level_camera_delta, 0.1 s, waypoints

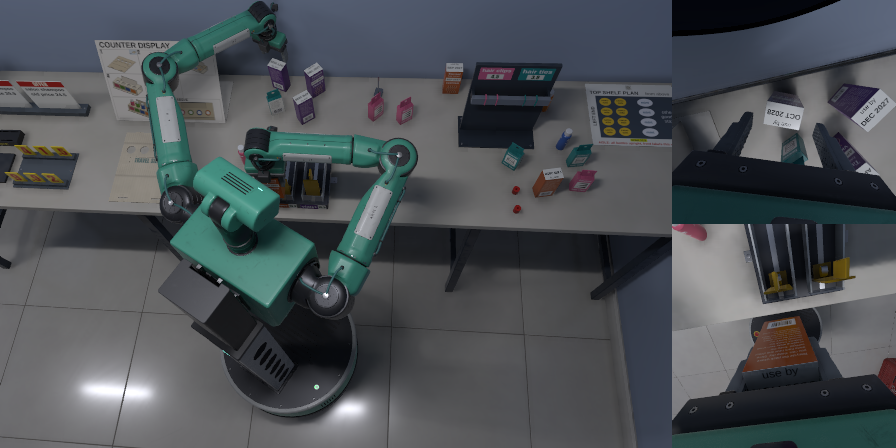R -284 1421 771, 0 100 0, 100 0 -7, 57. L -310 1481 1313, 2 99 14, 89 4 -45, 76. Base. Camera 1658, -6 91 40, 100 6 0

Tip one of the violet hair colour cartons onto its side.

R500499500500501500497 L500537501500500500500 B500500500
